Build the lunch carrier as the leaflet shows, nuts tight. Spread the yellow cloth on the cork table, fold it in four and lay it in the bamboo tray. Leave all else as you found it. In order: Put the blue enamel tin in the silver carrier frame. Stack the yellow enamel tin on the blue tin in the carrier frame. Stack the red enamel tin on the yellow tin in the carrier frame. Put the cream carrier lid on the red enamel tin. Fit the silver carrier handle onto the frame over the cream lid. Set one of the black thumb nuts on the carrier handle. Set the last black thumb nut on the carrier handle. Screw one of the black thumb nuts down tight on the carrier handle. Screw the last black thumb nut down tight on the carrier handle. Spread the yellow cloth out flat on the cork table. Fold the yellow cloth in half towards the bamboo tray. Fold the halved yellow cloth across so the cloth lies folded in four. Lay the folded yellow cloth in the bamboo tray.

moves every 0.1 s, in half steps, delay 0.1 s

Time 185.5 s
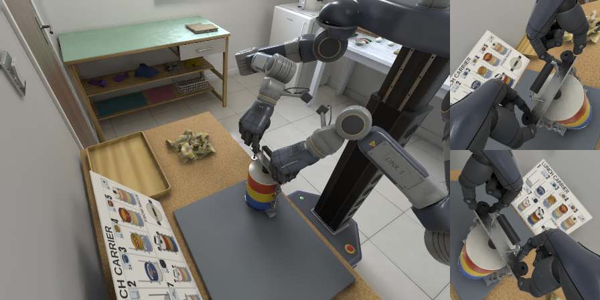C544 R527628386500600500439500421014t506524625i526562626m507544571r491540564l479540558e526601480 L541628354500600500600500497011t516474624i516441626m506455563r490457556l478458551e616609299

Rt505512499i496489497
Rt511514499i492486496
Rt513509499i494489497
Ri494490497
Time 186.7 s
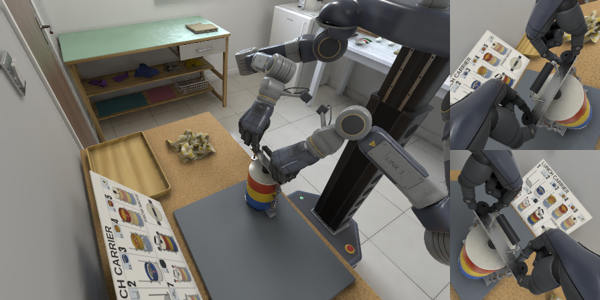C544 R527628386500600500439500421007t508528625i522557626m507544571r491540564l479540558e526600480 L541628354500600500600500497011t516474624i516441626m506455563r490457556l478458551e616609299

Rt498498500i501503500
Rt498496500i503504500
Rt497498500
Rt496500500i505500500
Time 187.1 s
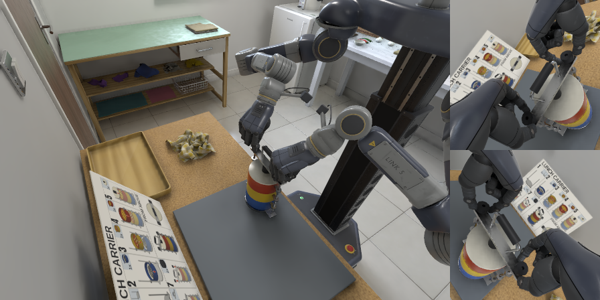C544 R527628386500600500439500421012t507525625i524561626m507544571r491540564l479540558e526601480 L541628354500600500600500497011t516474624i516441626m506455563r490457556l478458551e616609299

Rt494504500i506497500
Rt494505500i506495500
Rt497506499i502494499
Rt504509499i497491498
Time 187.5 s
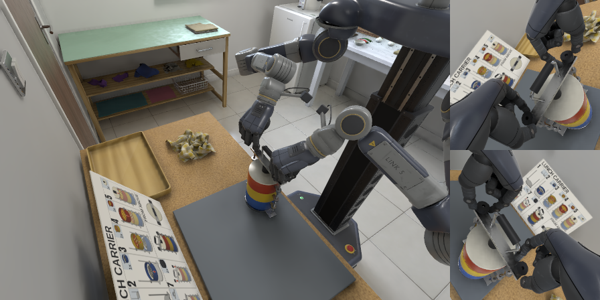C544 R527628386500600500439500421009t501528625i530559626m507544571r491540564l479540558e526601480 L541628354500600500600500497011t516474624i516441626m506455563r490457556l478458551e616609299

Rt510512499i493487496
Rt511513499i492487496
Rt512508500i493490497
Ri494490496
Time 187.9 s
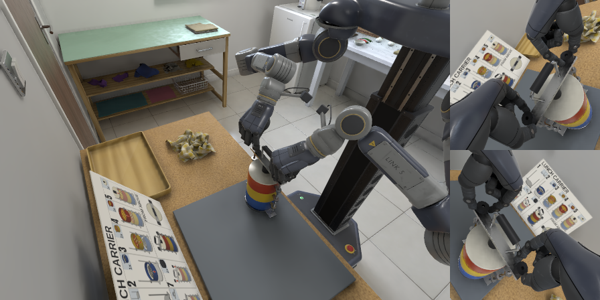C544 R527628386500600500439500421001t502533624i528554626m507544571r491540564l479540558e526600480 L541628354500600500600500497011t516474624i516441626m506455563r490457556l478458551e616609299

hold
Rt510509499i496489496
hold
hold
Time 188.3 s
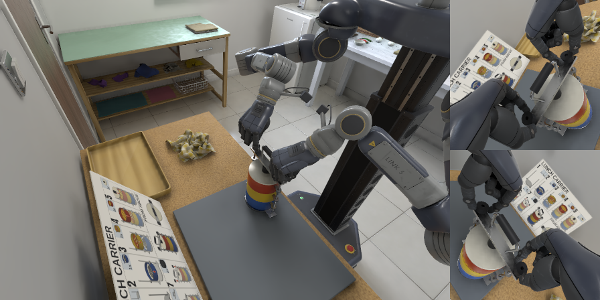C544 R527628386500600500439500421004t505531625i527555626m507544571r491540564l479540558e526600480 L541628354500600500600500497011t516474624i516441626m506455563r490457556l478458551e616609299

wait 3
Rt505510498i497490496
Rt499503499i501497498
Rt495499499i504502499
Rt497497500i502504500
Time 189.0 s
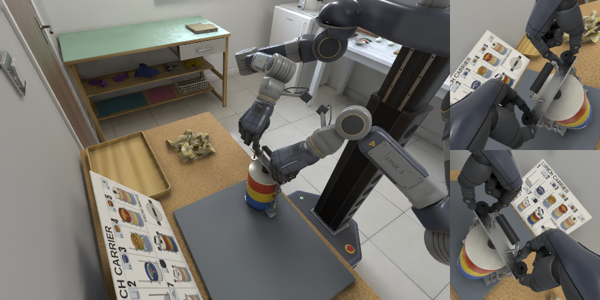C544 R527628386500600500439500421004t504531625i528555626m507544571r491540564l479540558e526600480 L541628354500600500600500497011t516474624i516441626m506455563r490457556l478458551e616609299

Rt502494500i497506500
Rt509493500i491507500
Rt512494500i487505500
Rt499501500i501500500
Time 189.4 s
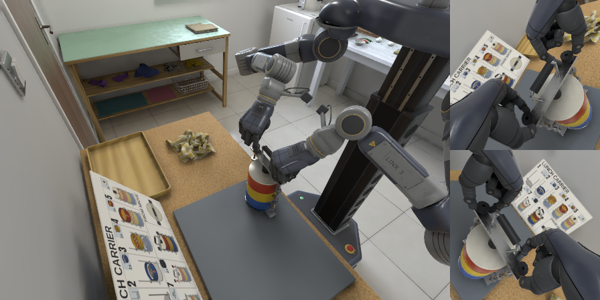C544 R527628386500600500439500421012t505526625i526561625m507544571r491540564l479540558e526601480 L541628354500600500600500497011t516474624i516441626m506455563r490457556l478458551e616609299

Rt501502500i499502500m500500502r500500501
Rt504502500i496504500m499499504r499500502l500500502
hold
Rt506500500
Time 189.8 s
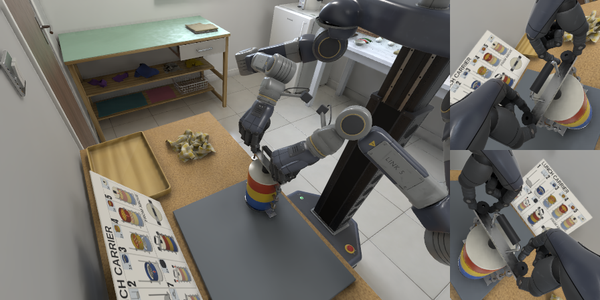C544 R527628386500600500439500421014t510525625i521565626m507544573r490540564l479540558e526601480 L541628354500600500600500497011t516474624i516441626m506455563r490457556l478458551e616609299

Rt502503500i498495500r500500501l500499501
hold
Ri500494499
Ri500493499
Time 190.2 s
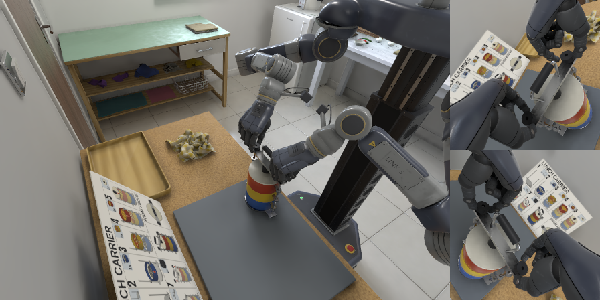C544 R527628386500600500439500421014t515525625i516565626m506543575r490540566l479539560e526600480 L541628354500600500600500497011t516474624i516441626m506455563r490457556l478458551e616609299

hold
Rt501506498i500497499m500500499l500500499
Rt501511497i501494498m500500497r500500497l500500498
Rl501500497
Rt501511498m500500497r500500497
Rt501510498i501493498m500500497r500500497l501501497
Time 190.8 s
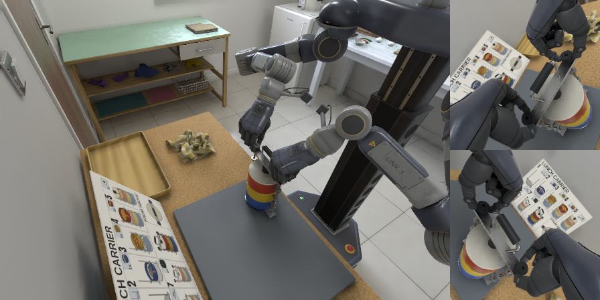C544 R527628386500600500439500421010t515527625i516560625m506543572r490540564l479539558e526601480 L541628354500600500600500497011t516474624i516441626m506455563r490457556l478458551e616609299

Rm500500497r500500497
Rm500500497l500500498
Rm500500497r500500497l500500498
hold
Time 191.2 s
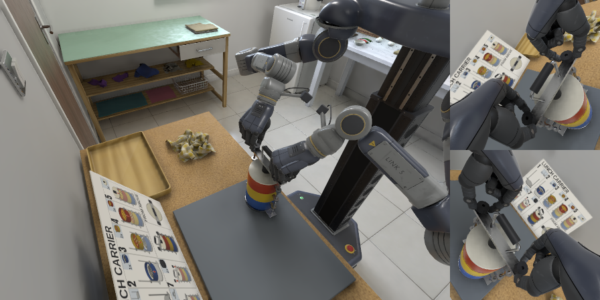C544 R527628386500600500439500421010t515527625i516560625m506544568r490540560l479539555e526601480 L541628354500600500600500497011t516474624i516441626m506455563r490457556l478458551e616609299

Rm500500497r500501498l500501498
hold
hold
Rm500501498r500501499l500501499
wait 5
Rt500503499i500497499m500500501r500500501l500500501
Rt500496500i500504500m500500502r500500502l500500502
Rt498496500i502505500m500500503r500499503l500499502
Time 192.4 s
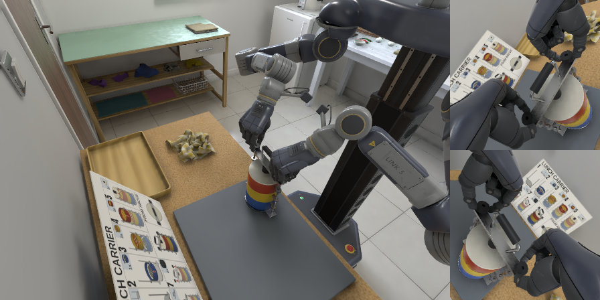C544 R527628386500600500439500421011t515527625i516560625m506545564r490542558l478541552e526601480 L541628354500600500600500497011t516474624i516441626m506455563r490457556l478458551e616609299

Rt494498500i507503500m500500503l501499502
Rt488502500i511498500m500500503r500500502
Rt486506500i513494500r500500502l500500502
Rt490508500i509492500m500500502
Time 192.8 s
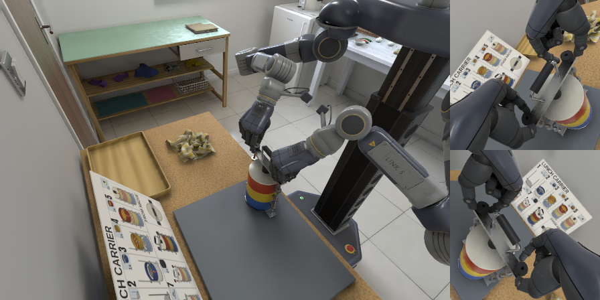C544 R527628386500600500439500421016t509524625i522564625m506545568r490541561l479540555e526601480 L541628354500600500600500497011t516474624i516441626m506455563r490457556l478458551e616609299

Rt498509500i503492499r500500502
Rt505509499i496491498
Rt508509500i494491498m500500501l501500501
Rt508505500i495494499
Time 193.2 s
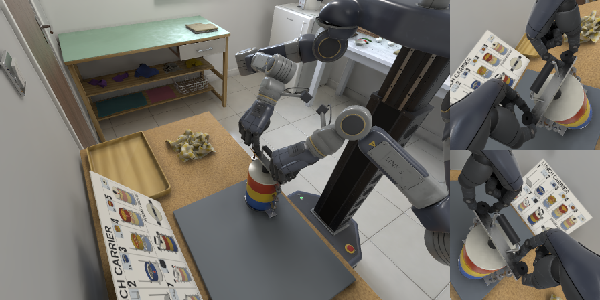C544 R527628386500600500439500421002t501533625i530554625m506545570r490541563l478540556e526600480 L541628354500600500600500497011t516474624i516441626m506455563r490457556l478458551e616609299

Ri496495498
Rt508504500i495496498
Rt509504499i494496497r500500501
Rt511504498i494496497
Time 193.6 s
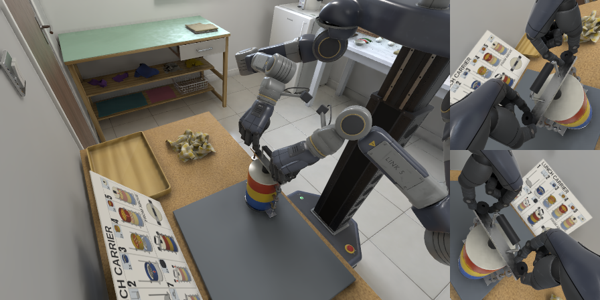C544 R527628386500600500439500421003t503532625i527555625m506545570r490541563l479540557e526600480 L541628354500600500600500497011t516474624i516441626m506455563r490457556l478458551e616609299

Rt511505498i494495497
Rt511506498i494494498m500500501
Rt510508498
Rt509509498
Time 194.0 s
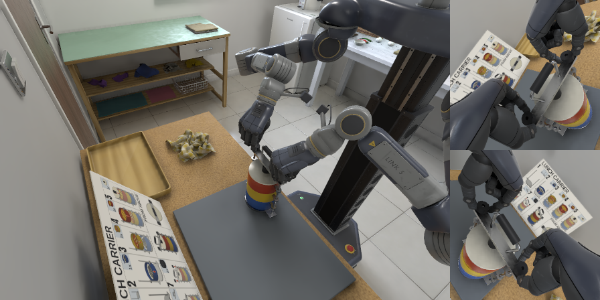C544 R527628386500600500439500421009t509527625i519559625m506545571r490541564l479540557e526601480 L541628354500600500600500497011t516474624i516441626m506455563r490457556l478458551e616609299

Rt504500500i498502500
Rt503497500i498505500
Rt502496500
Rt497497500i503503500
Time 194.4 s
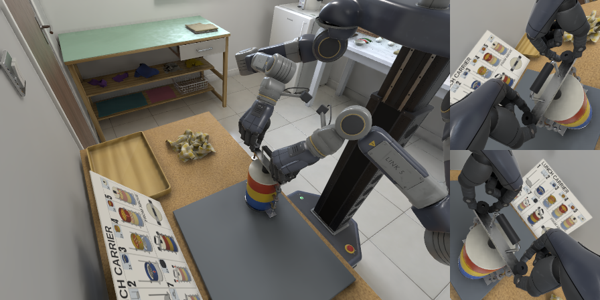C544 R527628386500600500439500421013t514525625i515562626m506545571r490541564l479540557e526601480 L541628354500600500600500497011t516474624i516441626m506455563r490457556l478458551e616609299

Rt490501500i510500500
Rt485505500i514495500
Rt486508500i513493500
Rt494509500i506492499
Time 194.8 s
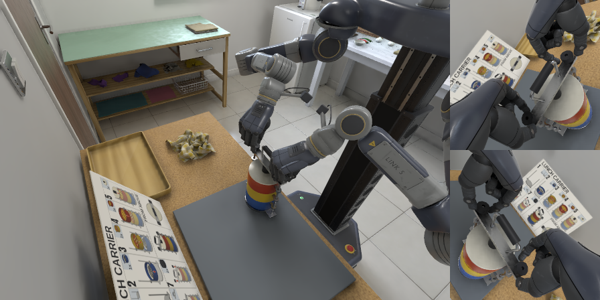C544 R527628386500600500439500421015t506524625i524563626m506545571r490541564l479540557e526601480 L541628354500600500600500497011t516474624i516441626m506455563r490457556l478458551e616609299

Rt502509499i498491498
Rt507510499i494490498
Rt508506499
Rt508504500i496495498
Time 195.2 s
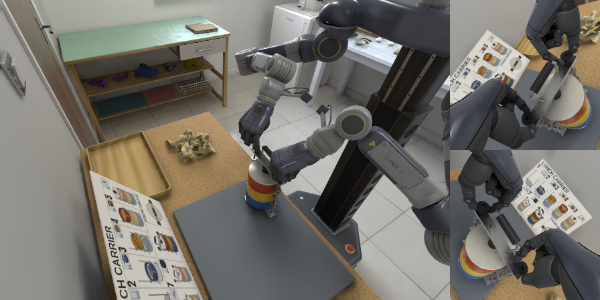C544 R527628386500600500439500421001t501533625i529554625m506545571r490541564l479540557e526600480 L541628354500600500600500497011t516474624i516441626m506455563r490457556l478458551e616609299

Ri495495498
Rt509504499i495496497
Rt510504499i494496497
Rt511505498i494496497
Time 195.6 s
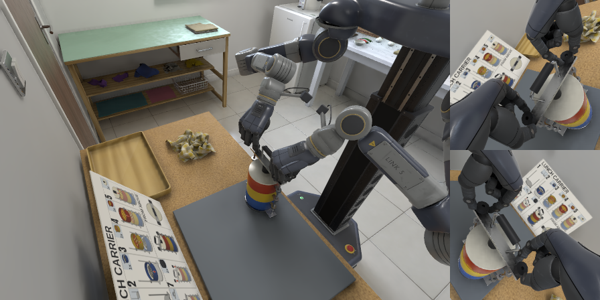C544 R527628386500600500439500421004t503531625i526556626m506545571r490541564l479540557e526601480 L541628354500600500600500497011t516474624i516441626m506455563r490457556l478458551e616609299

Rt511506498i493495497
Rt511507498i494494498
Rt510509498
Rt506500500i498501500
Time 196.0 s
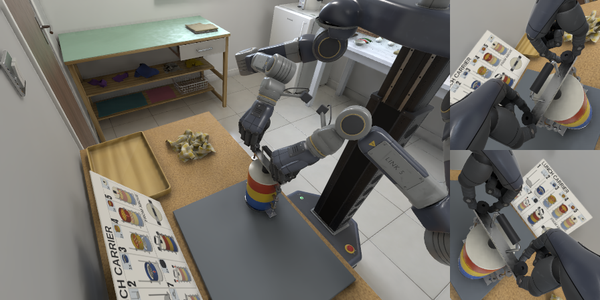C544 R527628386500600500439500421011t510527625i518560625m506545571r490541564l479540557e526601480 L541628354500600500600500497011t516474624i516441626m506455563r490457556l478458551e616609299

Rt504498500i499503500
Rt503496500i499505500
Rt499497500i501504500
Rt492500500i507501500
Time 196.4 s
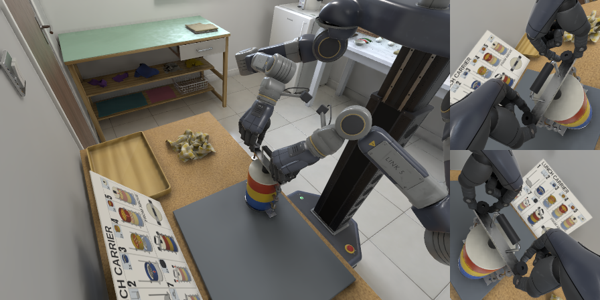C544 R527628386500600500439500421015t515524625i515562625m506545571r490541564l479540557e526601480 L541628354500600500600500497011t516474624i516441626m506455563r490457556l478458551e616609299

Rt487504500i513497500
Rt485508500i514493500
Rt491508500i509492500
Rt499509500i501492499
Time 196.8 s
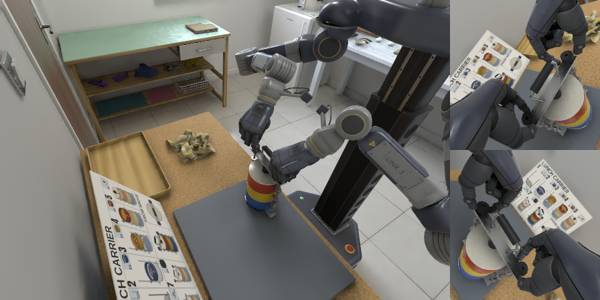C544 R527628386500600500439500421014t505525625i525563626m506545571r490541564l479540557e526600480 L541628354500600500600500497011t516474624i516441626m506455563r490457556l478458551e616609299

Rt506509499i495491498
Rt508509499i494491497
Rt508505500i495494498
hold
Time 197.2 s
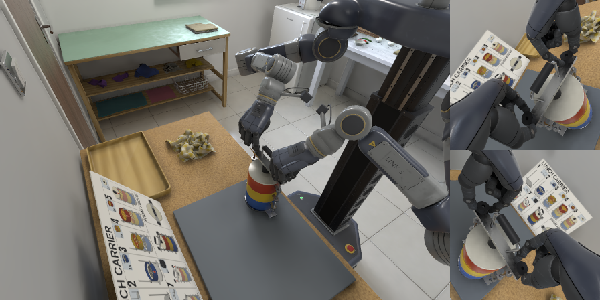C544 R527628386500600500439500421002t501533625i528555625m506545571r490541564l479540557e526600480 L541628354500600500600500497011t516474624i516441626m506455563r490457556l478458551e616609299

Rt509504500i495495498
Rt510504499i495495498
Rt511504498i493496497
Rt512505498i494495497
Rt512506498i494495497
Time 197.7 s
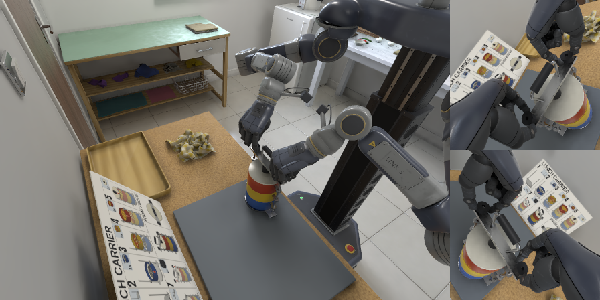C544 R527628386500600500439500421005t504530625i525557626m506545571r490541564l479540557e526601480 L541628354500600500600500497011t516474624i516441626m506455563r490457556l478458551e616609299

Rt512507499i496494498
hold
Rt508498500i497503500
Rt507495500i498505500
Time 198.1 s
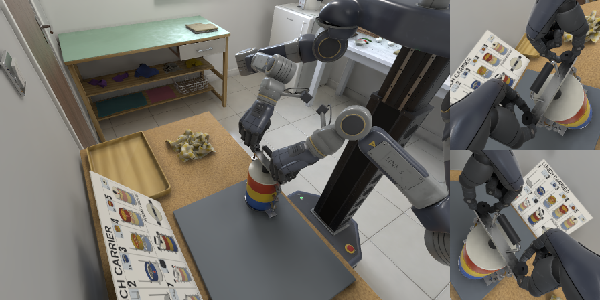C544 R527628385500600500439500421010t509527624i517560625m506545571r490541564l479540557e526601480 L541628354500600500600500497011t516474624i516441626m506455563r490457556l478458551e616609299

Rt505495500i499505500
Rt497498500i504503500
Rt489502500i511499500
Rt485506500i514494500
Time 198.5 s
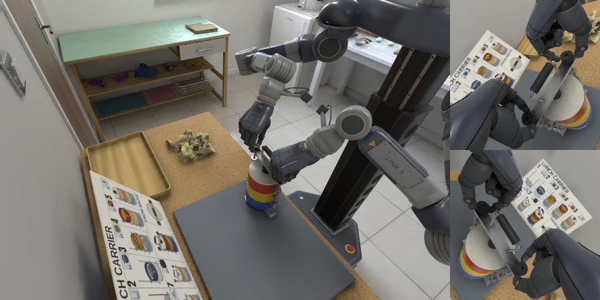C544 R527628386500600500439500421017t515523625i516564625m506545571r490541564l479540557e526600480 L541628354500600500600500497011t516474624i516441626m506455563r490457556l478458551e616609299

Rt488509500i511492500
Rt495509500i504492499
Rt503509500i497491498
Rt507509500i494491498
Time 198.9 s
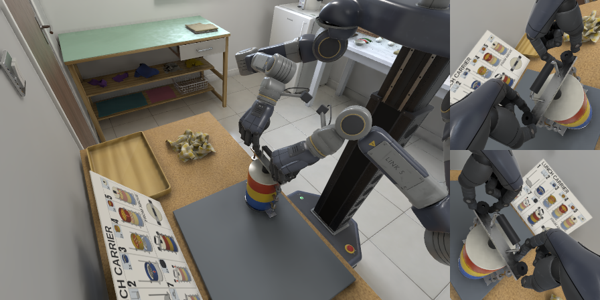C544 R527628386500600500439500421006t499530625i530557626m506545571r490541564l479540557e526600480 L541628354500600500600500497011t516474624i516441626m506455563r490457556l478458551e616609299

Rt509505500
hold
Rt509504499i496494497
Rt510504499i495495497
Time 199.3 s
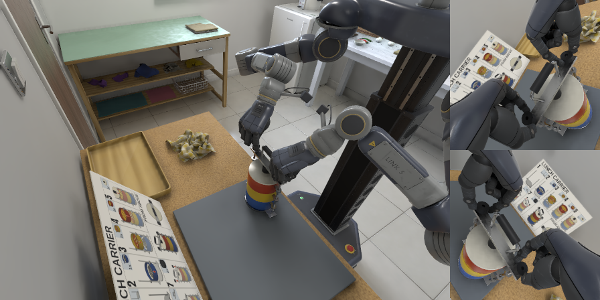C544 R527628386500600500439500421003t502532625i528555626m506545571r490541564l479540557e526600480 L541628354500600500600500497011t516474624i516441626m506455563r490457556l478458551e616609299

Rt511504499i494495497
Rt512504499i493495497
Rt513504499i493495498
Rt513505499i494494498
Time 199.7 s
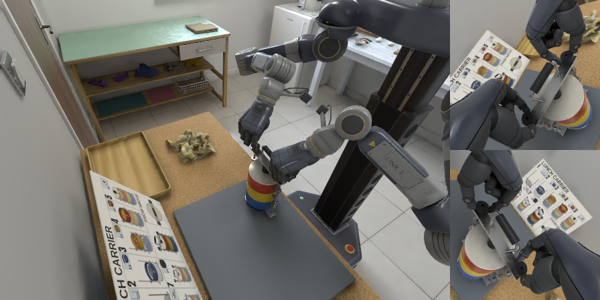C544 R526628386500600500439500421004t503531624i524557625m506545571r490541564l479540557e526601480 L541628354500600500600500497011t516474624i516441625m506455563r490457556l478458551e616609299

Rt513507499
R505498496500500500500t508506499i499496499
Rt508501500i500502500 Lt503490498i501509497
Rt507495501i499509501
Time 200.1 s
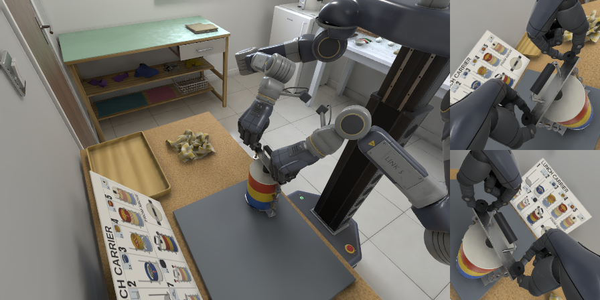C544 R526628386500600501439501421006t509529624i516555624m506545571r490541564l479540557e526600480 L541628354500600500600500497011t515474624i516441626m506455563r490457556l478458551e616609299

R507498496t507494501i498510501
Ri499508501
Rt506498500
Rt503501500
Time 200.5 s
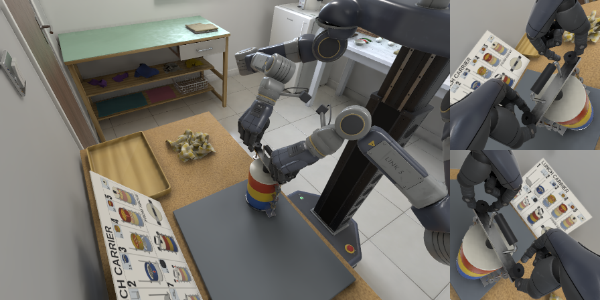C544 R526628386500600501439501421017t510522625i515563625m506545571r490541564l479540557e525600480 L541628354500600500600500496011t515474624i516441625m506455563r490457556l478458551e616609299

hold
Rt500501500i500501500
Rt502505500i500503500m500500502r500499501l500499501
Rt502506499
Rr500500502l500500502
R507500502t503507499m500499501r500500501l500500502 Lt502489498i501512497
R512498504t503507499 Lt502487497i501514495
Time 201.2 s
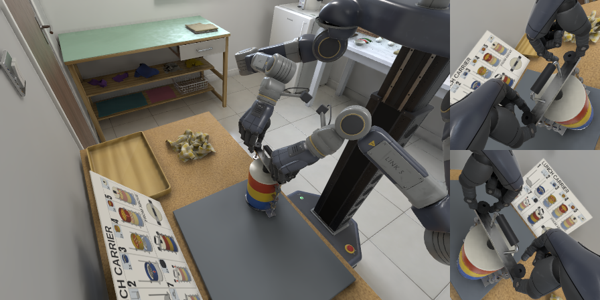C544 R527628386500600501439501421020t513521625i516567626m506545573r491540565l479539558e525600480 L541628354500600500600500496011t515473624i516440626m506455563r490457556l478458551e616609299

R512498504t503507499
Rt503506499 Li502514495
Lt503486497i503515495
Rt503504499 Lt503485496i503516494
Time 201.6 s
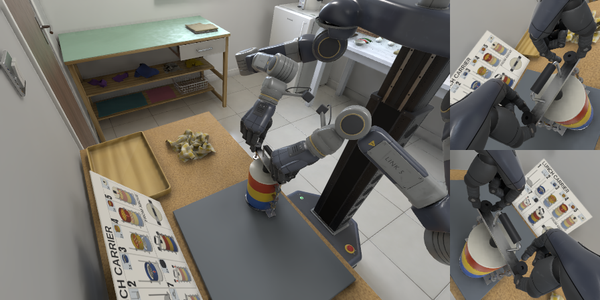C544 R528628387500600501439501421015t514526624i516568626m506544574r491540566l479539560e526601480 L541628354500600500600500496010t515473624i516440626m506455563r490457556l478458551e616609299

Rt502502500i499496500
Rt501500500i500495500
Rt501499500i500494500
Ri501494500
Ri501494500
Rt501501500i500498499
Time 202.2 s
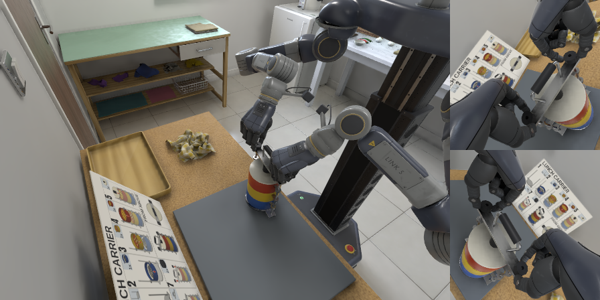C544 R528628387500600501439501421013t514525624i515563626m506544574r491540566l479539560e526601480 L541628354500600500600500496010t516473624i516441626m506455563r490457556l478458551e616609299

Rt501506499i501495498m500500499r500500499l500500499
Rt501509498i501493497m500500497r500500497l500500497
Rl501500497
Rt501508499m500500497r500500497
Rm500500497r499500497l501501498
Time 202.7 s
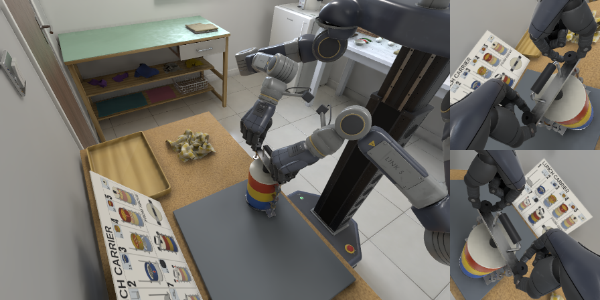C544 R528628387500600501439501421012t514526624i516560625m506544572r491540564l479539557e526601480 L541628354500600500600500496010t516473624i516441626m506455563r490457556l478458551e616609299

Rm500500497l500500498
Rm500500497r500500497l500500498
Rm500500497r500501497l500500498
hold
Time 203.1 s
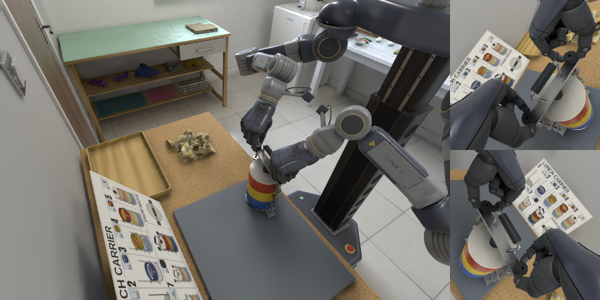C544 R528628387500600501439501421011t514526624i516561625m506544569r490540561l479540555e526601480 L541628354500600500600500496010t516473624i516441626m506455563r490457556l478458551e616609299

Rm500500497l500501498
hold
Rr500501499
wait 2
Lt502484495
hold
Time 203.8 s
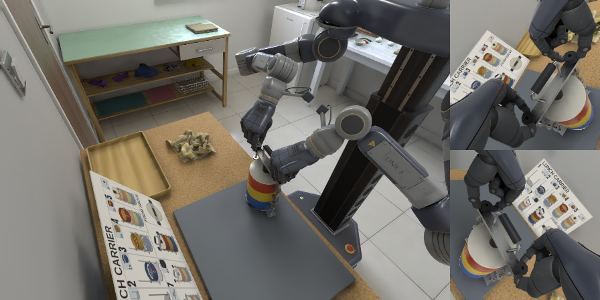C544 R528628387500600501439501421011t514526624i516561625m507544565r490542558l478541553e526601480 L541628354500600500600500496010t516473624i516440626m506455563r490457556l478458551e616609299

hold
Rt501504499i501496499m500500501r500500501l500500501
Rt500496500i500504500m500500502r500500502l500500502
Rt498495500i501505500m500500503r500499503
Rt494497500i506503500m500500503l501499502
Rt488502500i511498500m500500503r500500502
Rt486507500i514493500r500500502l500499502
